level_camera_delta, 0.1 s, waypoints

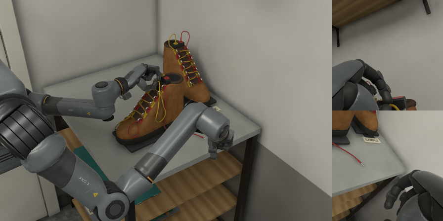R 168 846 948, 0 100 0, 45 0 89, 6, tips 17 30 107, 25 62 109, 6 44 75, -13 40 67. L -23 734 1215, 78 53 32, -23 72 -65, 0, tips 17 -37 106, 24 -52 108, 6 -45 63, -14 -43 57. Base. Camera 951, 0 58 81, 100 0 0

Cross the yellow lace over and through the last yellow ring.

R500500499500500500501t500500500i500501499m500500500r500500500 L503503503t502495498i500506496m500500500r500501500 B500500500
